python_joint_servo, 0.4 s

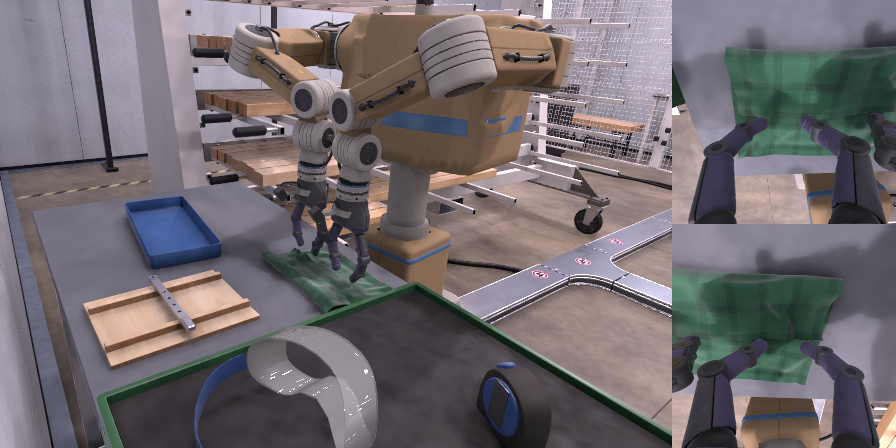R joints 91 -9 -112 94 -69 -3 -70, 306 -29 44, 4 -1 -100, -13 -99 0, 38, tips 0 -28 146, 0 27 146. L joints 94 6 -117 105 -63 -5 -91, 325 105 43, 4 -1 -100, -14 -99 0, 38, tips 0 28 146, 0 -27 146. Torso joints 581. Base. Camera 904 653 459, -66 -66 -37, -72 69 5
right.servo_j([1.590, -0.149, -1.958, 1.642, -1.198, -0.054, -1.228])
right.gripper.move(0.038)
right.move_thumb(0.000, -0.028, 0.146)
right.move_index(0.000, 0.027, 0.146)
left.servo_j([1.645, 0.101, -2.041, 1.826, -1.103, -0.090, -1.586])
left.gripper.move(0.038)
left.move_thumb(0.000, 0.028, 0.146)
left.move_index(0.000, -0.027, 0.146)
torso.move(0.581)
base.move(0.000, 0.000, 0.000)

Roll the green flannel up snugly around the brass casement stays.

right.servo_j([1.551, -0.152, -1.998, 1.579, -1.162, -0.068, -1.292])
right.gripper.move(0.040)
right.move_thumb(0.000, -0.029, 0.146)
right.move_index(0.000, 0.028, 0.146)
left.servo_j([1.601, 0.088, -2.067, 1.754, -1.074, -0.101, -1.633])
left.gripper.move(0.040)
left.move_thumb(0.000, 0.029, 0.146)
left.move_index(0.000, -0.028, 0.146)
base.move(0.000, 0.000, -0.001)
